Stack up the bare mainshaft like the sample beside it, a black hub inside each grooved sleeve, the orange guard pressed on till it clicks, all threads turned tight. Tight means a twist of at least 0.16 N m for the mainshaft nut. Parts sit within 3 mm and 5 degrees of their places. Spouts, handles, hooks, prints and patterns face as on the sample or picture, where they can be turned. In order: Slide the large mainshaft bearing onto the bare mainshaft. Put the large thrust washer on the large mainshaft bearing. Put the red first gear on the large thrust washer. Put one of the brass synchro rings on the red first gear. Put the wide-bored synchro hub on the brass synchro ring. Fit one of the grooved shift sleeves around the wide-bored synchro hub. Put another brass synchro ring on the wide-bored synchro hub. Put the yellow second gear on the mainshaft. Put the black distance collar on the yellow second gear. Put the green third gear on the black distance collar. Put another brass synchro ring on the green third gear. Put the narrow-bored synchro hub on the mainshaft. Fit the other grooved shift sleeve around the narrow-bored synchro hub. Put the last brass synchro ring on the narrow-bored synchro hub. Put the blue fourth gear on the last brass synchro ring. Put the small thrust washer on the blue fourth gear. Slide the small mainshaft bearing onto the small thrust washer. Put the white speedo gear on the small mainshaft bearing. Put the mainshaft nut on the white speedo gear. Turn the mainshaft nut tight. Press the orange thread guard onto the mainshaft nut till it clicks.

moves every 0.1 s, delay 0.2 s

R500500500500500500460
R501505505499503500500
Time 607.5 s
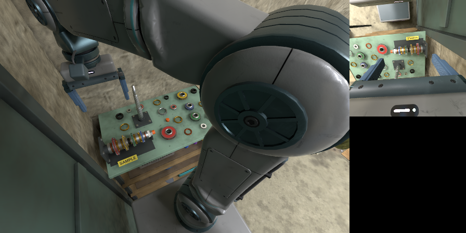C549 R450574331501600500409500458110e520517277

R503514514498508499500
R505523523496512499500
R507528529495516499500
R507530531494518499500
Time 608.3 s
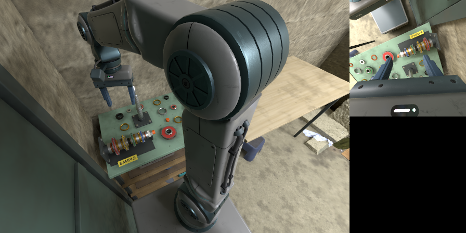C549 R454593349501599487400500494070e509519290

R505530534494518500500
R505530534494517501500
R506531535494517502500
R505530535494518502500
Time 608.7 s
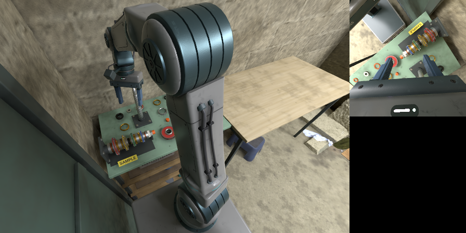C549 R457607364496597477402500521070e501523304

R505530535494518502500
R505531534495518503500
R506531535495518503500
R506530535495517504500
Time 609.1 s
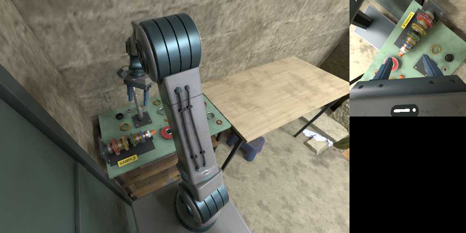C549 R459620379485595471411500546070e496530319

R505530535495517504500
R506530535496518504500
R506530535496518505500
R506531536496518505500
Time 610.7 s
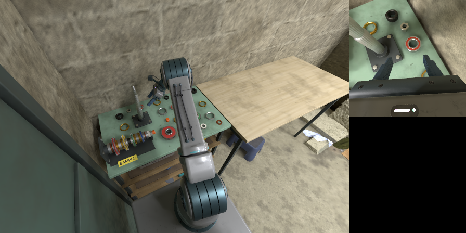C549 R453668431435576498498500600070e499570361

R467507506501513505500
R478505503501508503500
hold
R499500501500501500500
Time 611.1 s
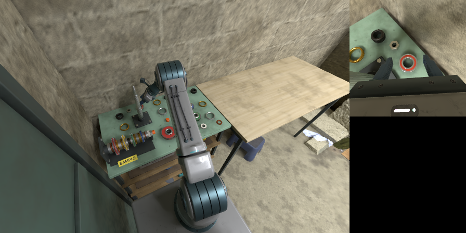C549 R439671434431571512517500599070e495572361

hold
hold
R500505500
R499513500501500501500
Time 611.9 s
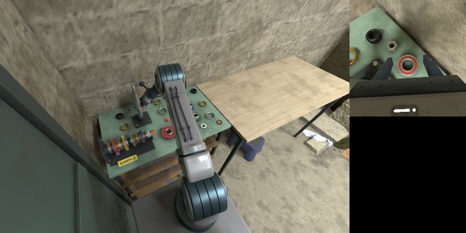C549 R438679434430570513518500598070e495577363

R500512500
R500505499
hold
hold
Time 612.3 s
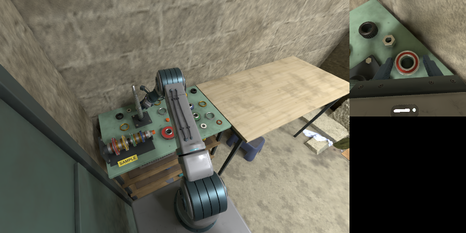C549 R438684434430570513518500598070e496581365

R500500500500500500460
R500500500500500500460
R500500500500500500460
R500500500500500500490
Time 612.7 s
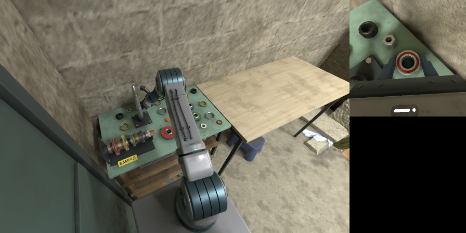C549 R438684434430570513518499598057e496581365

R500500500500500500490
R500492500499500500490
R500479500499499500500e494487493
R500464499500497500500e496478489
R500454499501497500500
R501450500500497500500
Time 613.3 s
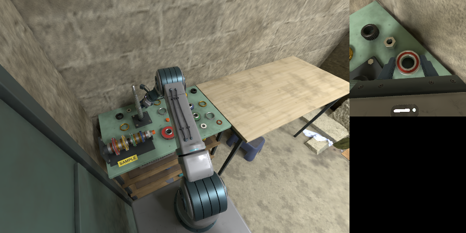C549 R438678434430570512517500599057e494575362

R500449499500497500500
R500449499500496500500
R501449499500496500500
R501449497500497500500
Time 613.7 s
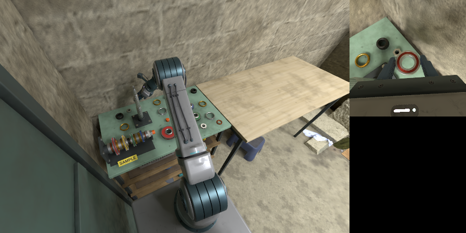C549 R438657434430571509512500599057e495563356

R501450493500497500500
R503450489500497500500
R505452485500496500500
R506454480500496501500
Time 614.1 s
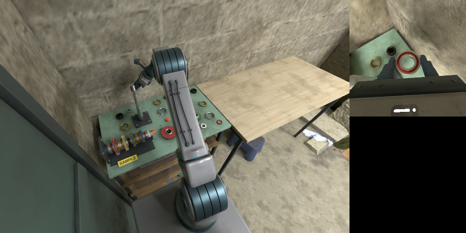C549 R439635432430571505507500600057e496553349

R506457476500497501500
R508463469500496500500
R511473462500496499500
R511485461500496500500
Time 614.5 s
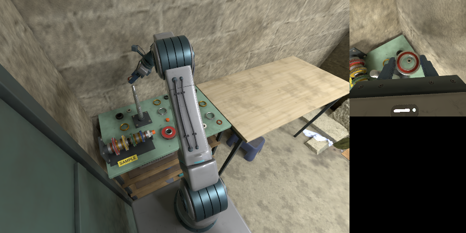C549 R441615423429570502502499600057e500541338

R509497466
R506503479499498500500
R503502491
hold
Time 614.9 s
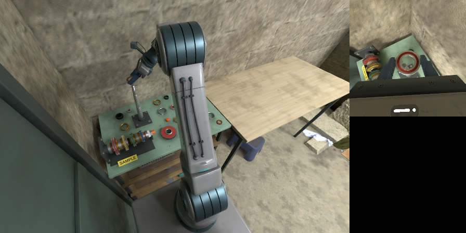C549 R445610408429570499498499600057e503533328

R500500500
hold
R499506501
R498516503
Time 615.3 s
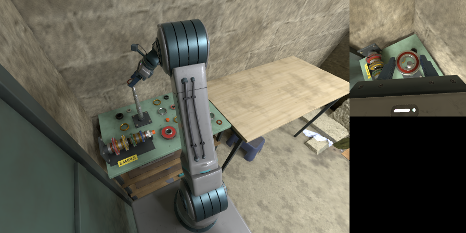C549 R446611406429570498497500600057e503533328

R497528503e492508511
R499538502e492511514
R500543501e495513517
R501544501
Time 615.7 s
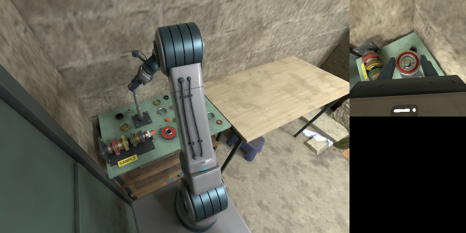C549 R445622407429570498497500600057e501537333

R500544500
R500544500
R501538501
R501530500
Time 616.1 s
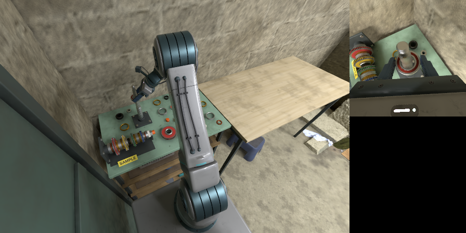C549 R445642407429570498497500600057e500544341

R500518499
hold
hold
hold
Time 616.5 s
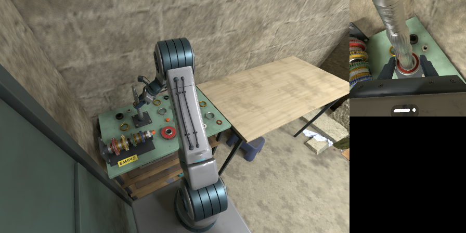C549 R445651407429570498497500600057e499548345

hold
R500505500
R500510500
R500513500
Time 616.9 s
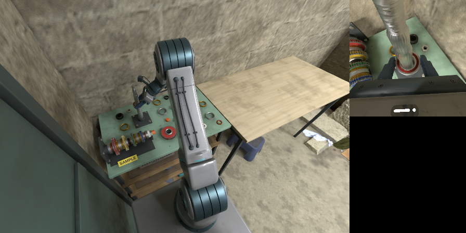C549 R445651407429571498497500600057e499548346

R501515500
R500526501
R500534501
R500536501
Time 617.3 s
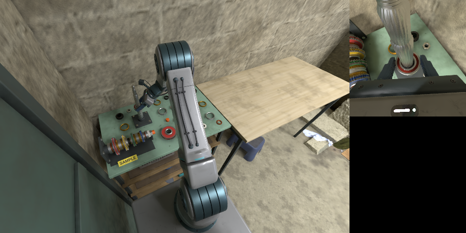C549 R445658407429570498497500600057e499552349

R500533501
R500524501
R500514501
hold
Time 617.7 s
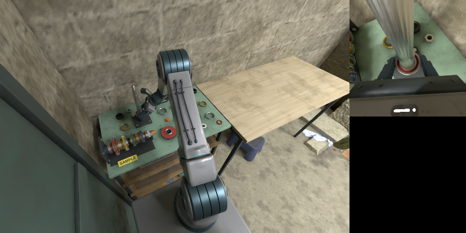C549 R445672407429570498497500600057e499560355

R500503501
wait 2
R499502501501500499510
R499500501501500499508
hold
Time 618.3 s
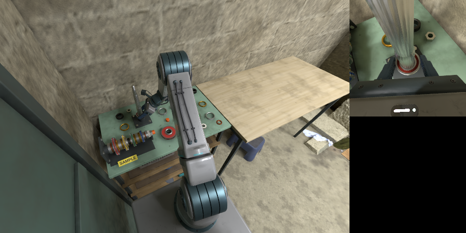C549 R445672407429570498497500600057e499561356

R500497500
R501491500
R501485500
R500488499
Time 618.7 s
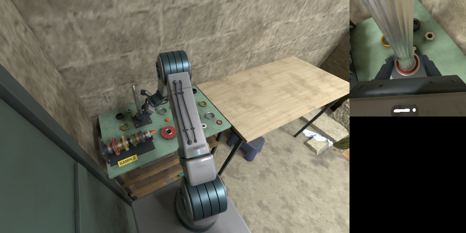C549 R445672407429571498497499600065e499559355

hold
hold
hold
R500500500500500500473
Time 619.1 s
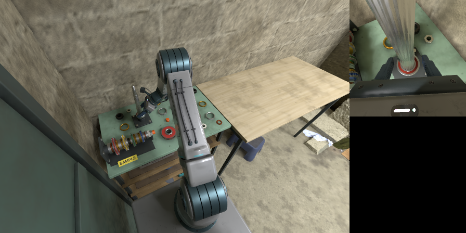C549 R445668407429571498497499600065e499557353

hold
hold
hold
hold
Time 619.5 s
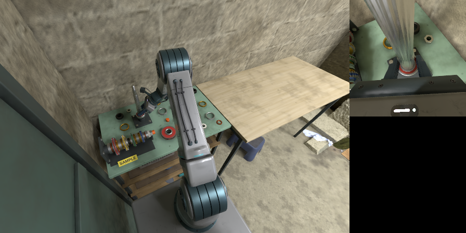C549 R445668407429571498497499600038e499557353

R500505500
R500511500
R500513500
R501515499
R501519500
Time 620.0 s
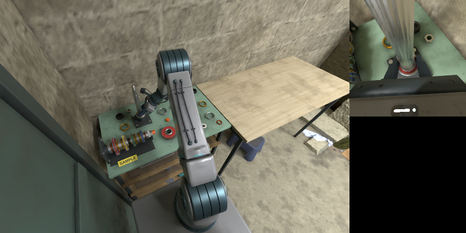C549 R445669408429570498497499600038e499559355

R501522500
R501524499
R501524499
R501524499
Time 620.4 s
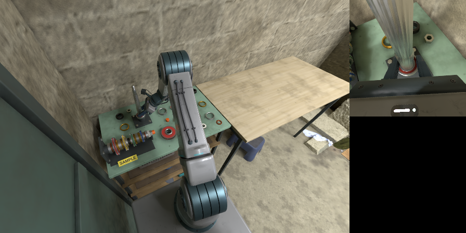C549 R445672408428569498496499600038e499561357

R501523500
R500522499
hold
hold
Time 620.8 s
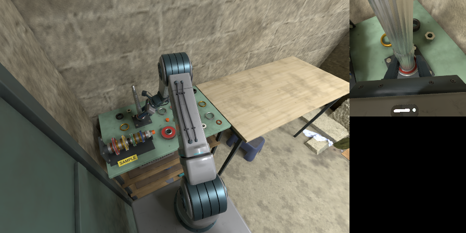C549 R444674408427568498497499600038e499563359

R500511499500500496524
R503502499
R499502502500500500500
hold
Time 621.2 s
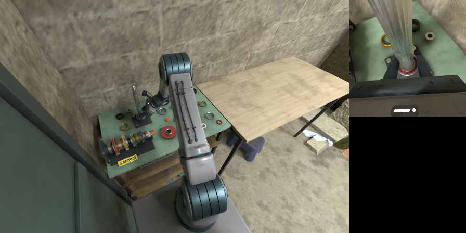C549 R445675408428569498497500600062e500563358

R500492502501500500500
R501497502501500499476
hold
hold
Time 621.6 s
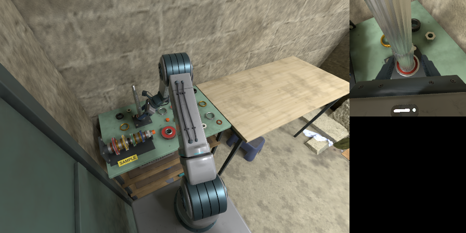C549 R445674407427568497496500600057e500563358

R515498504500501500506
R530496503
R549495500
R551496493500501500500
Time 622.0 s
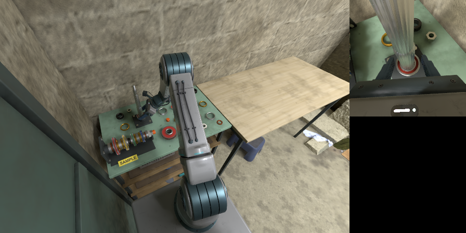C549 R451674407427568497496500600063e504562357

R550499488500501499500
R550500484500500499500
R549501482
R548502482500500499500
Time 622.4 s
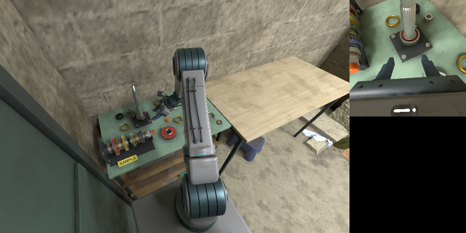C549 R472672403427569498497499600063e514557356

R548502481
R549503481
R550502482499500499500
R550502482
